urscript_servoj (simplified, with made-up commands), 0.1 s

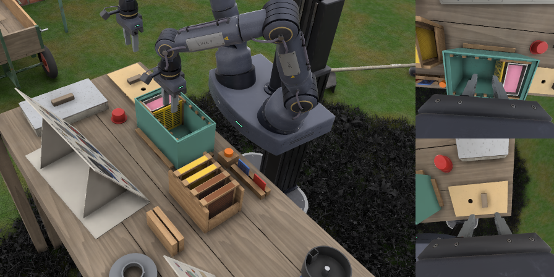R joints -15 11 -29 100 -15 67 -14, 408 -338 183, 0 0 -100, 10 -99 0, 45. L joints -29 32 3 91 -20 69 47, 440 26 178, 1 0 -100, 11 -99 0, 34. Torso joints 501. Base. Camera 903 936 1049, -40 -59 -71, -85 52 4
right: servoj([-0.2571, 0.1925, -0.5012, 1.7374, -0.2690, 1.1678, -0.2396])
right: rq_move(152)
left: servoj([-0.5060, 0.5573, 0.0552, 1.5846, -0.3494, 1.2045, 0.8288])
left: rq_move(177)
set_torso([0.501])
set_base([0.000, 0.000, 0.0000])

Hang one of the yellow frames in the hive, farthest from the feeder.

right: servoj([-0.2576, 0.1924, -0.5012, 1.7375, -0.2698, 1.1678, -0.2389])
left: servoj([-0.4145, 0.4810, 0.0319, 1.6168, -0.3549, 1.2162, 0.7119])
set_base([0.000, 0.000, -0.0001])
